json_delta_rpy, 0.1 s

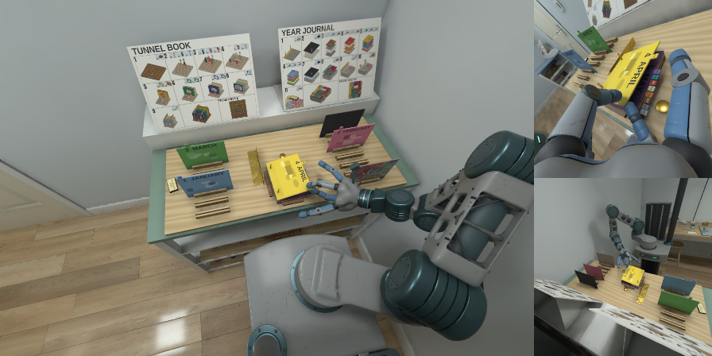R 343 -68 81, 57 72 -40, -9 -43 -90, 12, tips 0 -15 157, 101 0 154, 0 15 157, -103 0 154. Base. Head -10 58. Camera 7 152 738, 52 -9 -85, -17 -99 0

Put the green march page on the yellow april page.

{"arm": {"position": {"x": -3.5, "y": -3.6, "z": 0.6}, "rotation": {"roll": -1.5, "pitch": 1.3, "yaw": -0.1}, "grip": 0.10, "index": {"index_x": 2.4, "index_y": 0.0, "index_z": -1.7}, "ring": {"ring_x": -2.0, "ring_y": 0.0, "ring_z": -1.2}}}
